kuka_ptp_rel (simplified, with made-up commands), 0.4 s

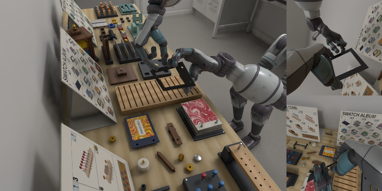R joints 115 18 -71 66 77 -80 72, 916 63 243, -28 50 -82, 88 -20 -42, 3, tips 22 42 152, 24 76 154, 9 54 91. L joints 62 27 -43 107 -57 -53 45, 871 134 216, 87 45 -18, -38 40 -84, 97, tips 21 1 153, 30 -119 155, 6 -115 155. Torso joints 410. Base. Camera 1245 590 650, -33 -66 -67, -89 45 -1

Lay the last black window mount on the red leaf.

R: PTP_REL {A1 0.79, A2 -0.19, A3 0.80, A4 -1.77, A5 0.65, A6 -0.74, A7 -1.51}
R: GRIP(10.4)
R: SET_thumb({thumb_x -0.9, thumb_y -7.0, thumb_z 1.5})
R: SET_index({index_x -1.6, index_y 5.1, index_z 1.7})
R: SET_middle({middle_x 0.1, middle_y 0.0, middle_z 1.4})
L: GRIP(82.3)
L: SET_index({index_x 0.4, index_y 1.3, index_z 0.0})
